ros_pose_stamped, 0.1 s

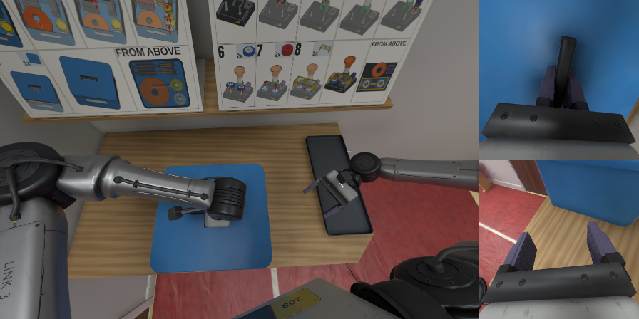R 221 -280 960, -21 89 -41, 97 23 0, 78. L 305 35 995, 11 32 -94, 95 -32 0, 16. Base. Head -21 67. Camera 215 -21 1519, 37 -14 -92, -35 -94 0
right_pose: {position: {x: 0.2205, y: -0.2805, z: 0.9595}, orientation: {x: -0.520, y: -0.660, z: -0.335, w: 0.427}}
right_gripper: {position: 0.0777}
left_pose: {position: {x: 0.3052, y: 0.0347, z: 0.9945}, orientation: {x: -0.800, y: -0.575, z: -0.139, w: 0.100}}
left_gripper: {position: 0.0157}
base: {forward: 0.0000, left: 0.0000, turn_left: 0.000}
head: {pan: -0.359, tilt: 1.162}

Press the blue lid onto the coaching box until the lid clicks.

right_pose: {position: {x: 0.2202, y: -0.2806, z: 0.9594}, orientation: {x: -0.521, y: -0.659, z: -0.335, w: 0.427}}
left_pose: {position: {x: 0.3052, y: 0.0347, z: 0.9875}, orientation: {x: -0.800, y: -0.575, z: -0.141, w: 0.100}}
left_gripper: {position: 0.0075}
base: {forward: 0.0000, left: -0.0001, turn_left: 0.000}
